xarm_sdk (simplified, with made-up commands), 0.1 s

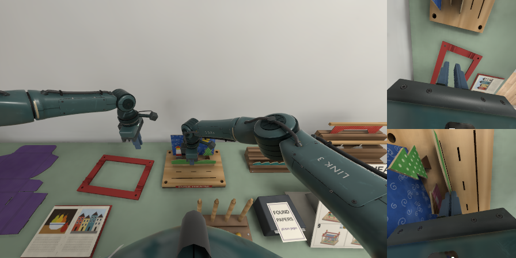R 534 8 56, 0 0 -100, -100 -2 0, 2. L 531 228 178, 0 0 -100, -100 1 0, 13. Base. Head 0 41. Camera 113 0 631, 75 0 -66, 0 -100 0
right.set_servo_cartesian([534.4, 8.1, 56.5, 179.9, -0.1, -89.1])
right.set_gripper_position(16)
left.set_servo_cartesian([530.9, 228.0, 178.1, -179.7, 0.1, -90.4])
left.set_gripper_position(104)
base.move(0.0, 0.0, 0.0)
head.move(0.1, 41.3)

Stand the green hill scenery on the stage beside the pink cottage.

right.set_servo_cartesian([535.3, 8.5, 55.2, 180.0, -0.1, -89.1])
right.set_gripper_position(0)
left.set_servo_cartesian([530.9, 227.9, 178.1, -179.7, 0.1, -90.4])
base.move(0.0, -0.1, 0.0)
